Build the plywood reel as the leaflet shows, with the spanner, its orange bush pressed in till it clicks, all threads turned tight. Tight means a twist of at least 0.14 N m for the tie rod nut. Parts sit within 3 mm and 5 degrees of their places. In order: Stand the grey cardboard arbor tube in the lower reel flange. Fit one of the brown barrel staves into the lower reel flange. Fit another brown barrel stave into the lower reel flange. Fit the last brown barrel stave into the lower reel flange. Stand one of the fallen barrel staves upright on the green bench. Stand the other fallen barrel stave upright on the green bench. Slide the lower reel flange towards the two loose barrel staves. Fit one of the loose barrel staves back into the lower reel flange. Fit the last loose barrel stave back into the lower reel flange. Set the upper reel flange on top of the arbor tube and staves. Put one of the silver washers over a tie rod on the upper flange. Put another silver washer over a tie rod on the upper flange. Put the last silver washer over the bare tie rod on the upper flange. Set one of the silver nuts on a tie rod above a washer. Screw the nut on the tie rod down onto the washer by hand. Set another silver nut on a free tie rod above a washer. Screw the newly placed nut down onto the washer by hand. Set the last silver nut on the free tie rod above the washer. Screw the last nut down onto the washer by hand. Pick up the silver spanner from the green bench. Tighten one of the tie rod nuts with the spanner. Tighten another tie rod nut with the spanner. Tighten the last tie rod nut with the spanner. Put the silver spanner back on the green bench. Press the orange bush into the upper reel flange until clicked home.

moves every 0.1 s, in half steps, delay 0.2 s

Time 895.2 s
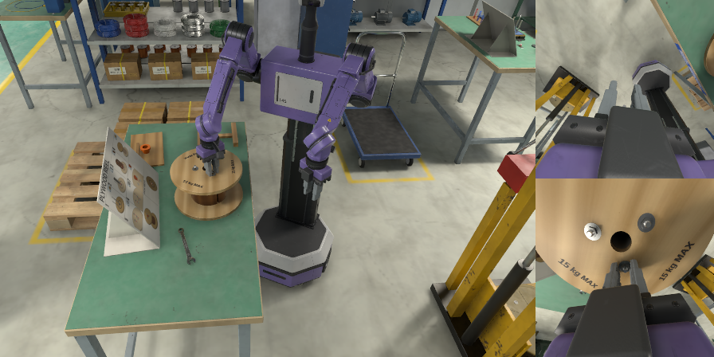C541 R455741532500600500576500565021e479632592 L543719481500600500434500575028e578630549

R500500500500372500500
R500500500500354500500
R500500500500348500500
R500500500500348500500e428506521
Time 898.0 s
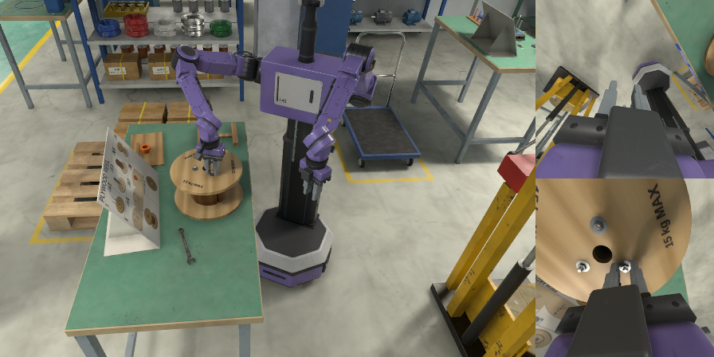C541 R455741532500600500600500501021e425664607 L543720481500600500434500575028e578630549

R500502500500392500500e490530503
hold
R500502500
hold
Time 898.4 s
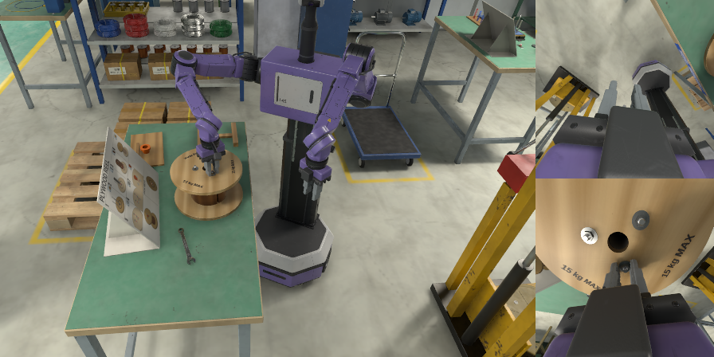C541 R455741532499600500578500563021e423669608 L543719481500600500434500575028e578630549

hold
R500500500500500500479
hold
hold
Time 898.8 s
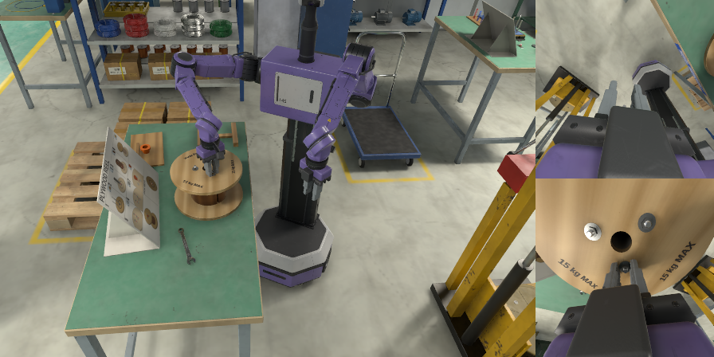C541 R455741532500600500577500564012e423669608 L543719481500600500434500575028e578630549

hold
R500500500500508500500
R500500500500546500500
R500500500500592500500
R500500500500628500500e510470497
